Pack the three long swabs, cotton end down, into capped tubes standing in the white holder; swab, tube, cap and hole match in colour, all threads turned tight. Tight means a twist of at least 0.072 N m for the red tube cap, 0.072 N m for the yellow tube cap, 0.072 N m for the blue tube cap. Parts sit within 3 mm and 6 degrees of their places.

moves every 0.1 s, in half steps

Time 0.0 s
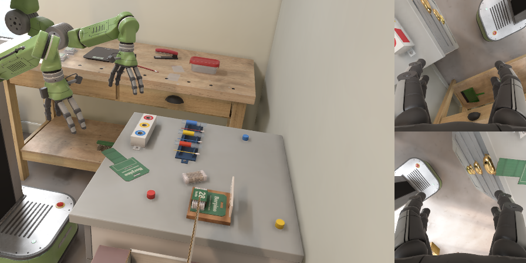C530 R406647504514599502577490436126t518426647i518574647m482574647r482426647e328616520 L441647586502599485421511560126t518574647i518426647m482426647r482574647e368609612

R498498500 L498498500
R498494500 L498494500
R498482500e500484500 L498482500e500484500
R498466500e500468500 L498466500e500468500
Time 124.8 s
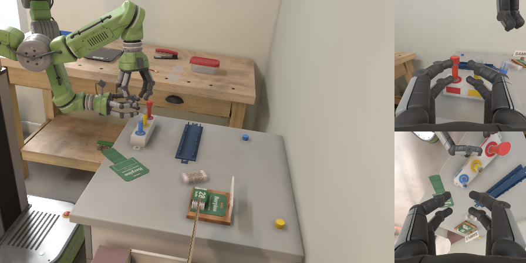C530 R462622510513598487576498565034t518475647i518525647m482524647r482476647e384593509 L457644541600500503503500400026t518520646i518479646m482480646r482521647e360602593

R470468371482428500500 L493430461
R472472371480432501500 L495430462
R471472369478434501500 L496436464
R473474369476436504500 L496450472
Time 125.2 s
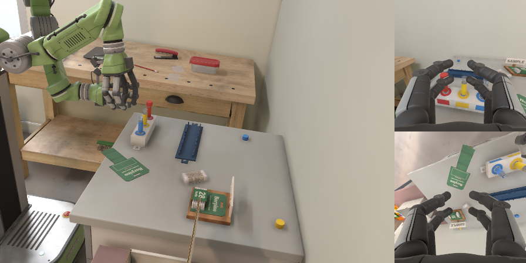C530 R456615483521596483535509593034t518475647i518525647m482524647r482476647e376592500 L456630533600500503503500400026t518520646i518479646m482480646r482521647e360597592

R473476369476438504500 L495464481
R476478370474440504500 L498480490
R478478370472440504500
R478480372469442507500
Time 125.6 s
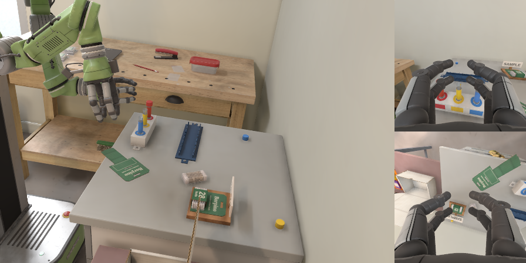C530 R452611454527594478490526596034t518475647i518525647m482524647r482476647e372591492 L456625530600500503503500400026t518520646i518479646m482480646r482521647e360596591

R480478371467442510500 L499498502
R480478371466440512500
R480478373464440513500
R482478373460438515500
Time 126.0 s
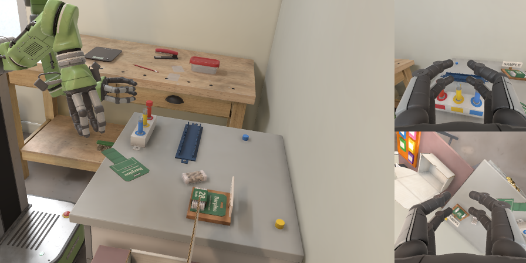C530 R448606426532590469449544574034t518475647i518525647m482524647r482476647e372588483 L456625530600500503503500400026t518520646i518479646m482480646r482521647e360596591

R485480374458436520500
R488482378453434526500
R489482383448430531500
R492484395443426538500
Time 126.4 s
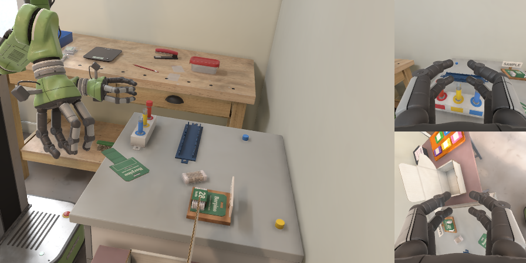C530 R445603399534584457415547523034t518475647i518525647m482524647r482476647e374585474 L456625530600500503503500400026t518520646i518479646m482480646r482521647e360596591

R496486413439426545500
R500492438441434547500
R502498463448444543500
R504498483462460531500
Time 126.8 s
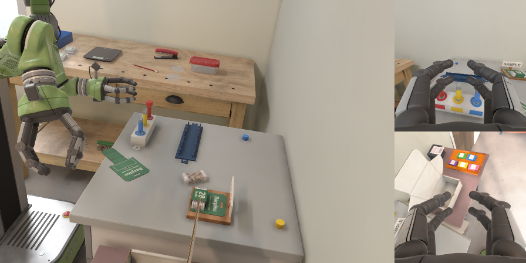C530 R445601383533574441407514465034t518475647i518525647m482524647r482476647e374585471 L456625530600500503503500400026t518520646i518479646m482480646r482521647e360596591

R503498495476476520500
R500498500488488511500
hold
R499498502
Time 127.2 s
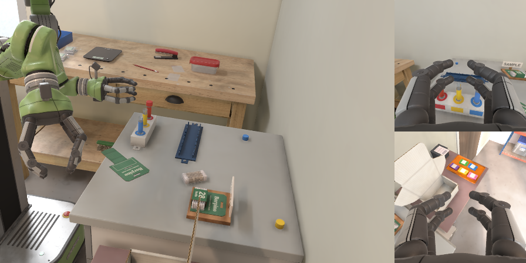C530 R445601382533571437411500453034t518475647i518525647m482524647r482476647e374585472 L456625530600500503503500400026t518520646i518479646m482480646r482521647e360596591

hold
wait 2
R499496506 L497498505
Re492474510 L497498507e501486498
R497496507
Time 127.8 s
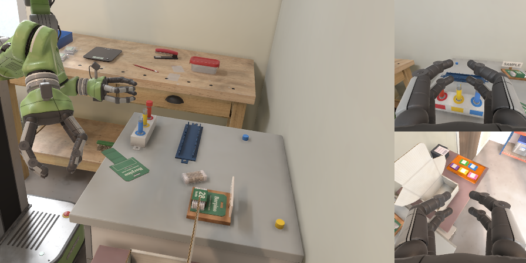C530 R446601382533571437411500454034t518475647i518525647m482524647r482476647e374584473 L456625530600500503503500400026t518520646i518479646m482480646r482521647e360595591

hold
hold
hold
B501499502
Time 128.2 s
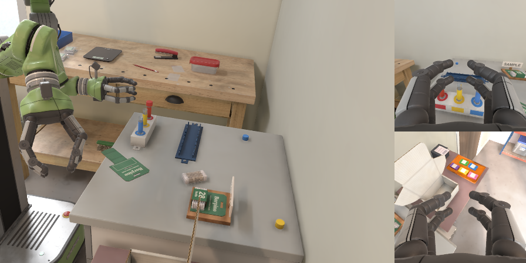C530 R446601383533571437411500454034t518475647i518525647m482524647r482476647e373584473 L456625530600500503503500400026t518520646i518479646m482480646r482521647e360594591

B503493510
B507484523
B512474537
B518466549
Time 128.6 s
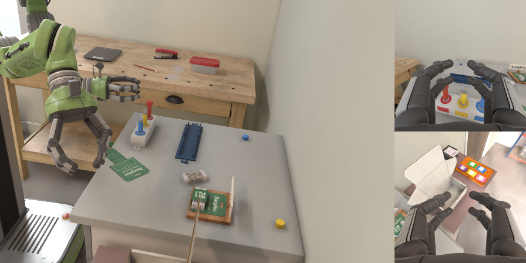C530 R461600386538570440415500447034t518475647i518525647m482524647r482476647e381584470 L460625534599499511511499401026t518520646i518479646m482480646r482521647e360594586

B522460559
B524455567
B526451572
B528449576
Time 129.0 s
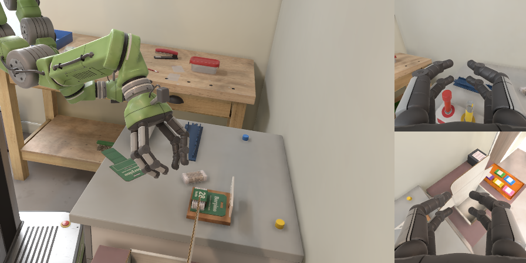C530 R503601394549571449428500431034t518475647i518525647m482524647r482476647e405584462 L471625539595500531531500405026t518520646i518479646m482480646r482521647e362594572

B528449576
B527451573
B525455568
B522460561
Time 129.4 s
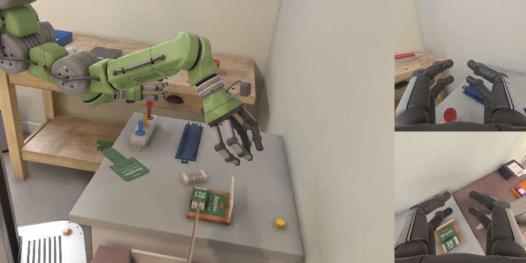C530 R543601413559571461444500417034t518475647i518525647m482524647r482476647e433584459 L481625548586500551551500414026t518520646i518479646m482480646r482521647e367594557

B518466552
B513473540
B509481527
B504491513
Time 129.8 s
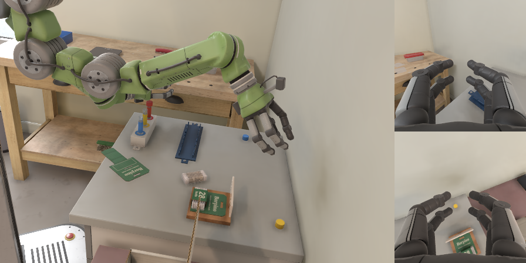C530 R560601426562571467453500412034t518475647i518525647m482524647r482476647e449584460 L485626553581500559559500419026t518520646i518479646m482480646r482521647e371594550

hold
hold
R495496502
hold
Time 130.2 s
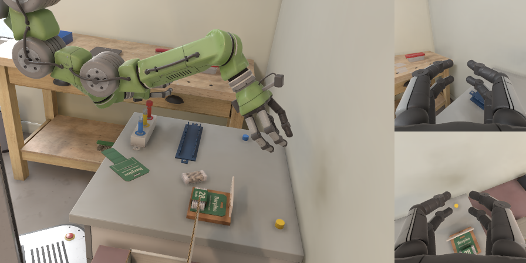C530 R560600427563570467454500411034t518475647i518525647m482524647r482476647e449584460 L484625554580500560560500420026t518520646i518479646m482480646r482521647e371594549

hold
hold
hold
hold
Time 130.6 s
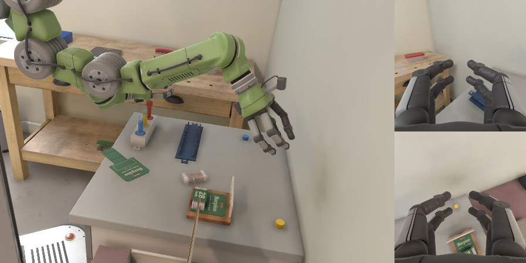C530 R561601426563571467454500411034t518475647i518525647m482524647r482476647e450584460 L485625554580500560560500420026t518520646i518479646m482480646r482521647e372594549

hold
R501506503
R513522501
R526550500
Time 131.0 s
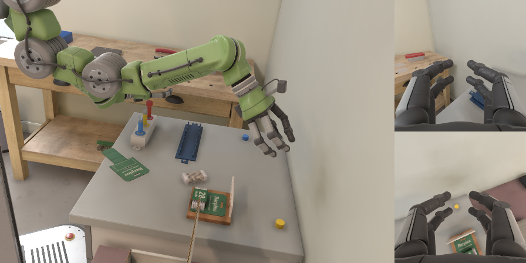C530 R563604426563571467454500411034t518475647i518525647m482524647r482476647e451584460 L485625554580500560560500420026t518520646i518479646m482480646r482521647e372594549

R536572497
R538596498
R537610499
R532618502
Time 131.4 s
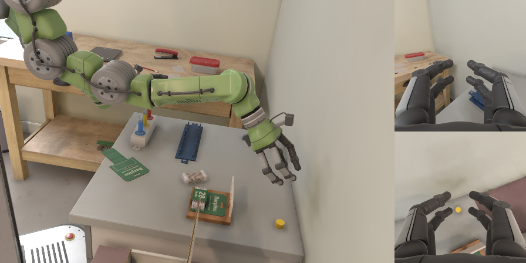C530 R572626426562571467453500412034t518475647i518525647m482524647r482476647e455588459 L485625554580500560560500420026t518520646i518479646m482480646r482521647e372594549

R528616500
R523610501
R519596501
R513570501
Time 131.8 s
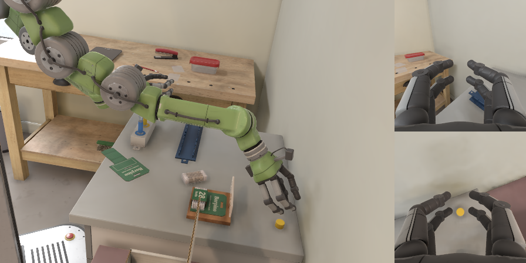C530 R577648426562571467453500412034t518475647i518525647m482524647r482476647e461591459 L485625554580500560560500420026t518520646i518479646m482480646r482521647e372594549

R506542500
R500520500
hold
R496498500
